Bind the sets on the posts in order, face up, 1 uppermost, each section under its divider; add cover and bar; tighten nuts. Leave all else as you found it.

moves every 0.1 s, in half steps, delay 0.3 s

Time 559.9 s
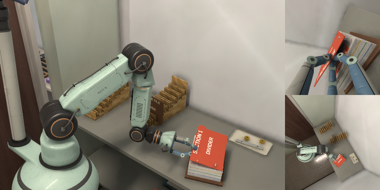C532 R555711481594515470493596526000t500492646i506503645m495503645e495615504

Rt500496500i504502500m496502500
Rt500494500i507504501m493504500
Rt500494500
Rt500497500
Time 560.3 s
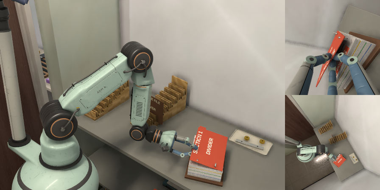C532 R555711481594517470492596527004t500488646i508505645m492505646e494614503

R497500501
R490500504
R478500506i501501501
R463492511
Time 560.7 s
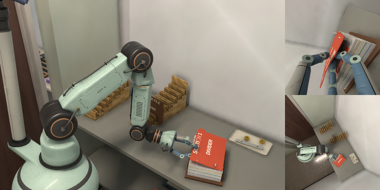C532 R555711481594516470492596527017t500483646i514508646m486508646e494614503

R454484517502502501500
R449480529507508503500
R450478537516516504500
R452474547523524507500
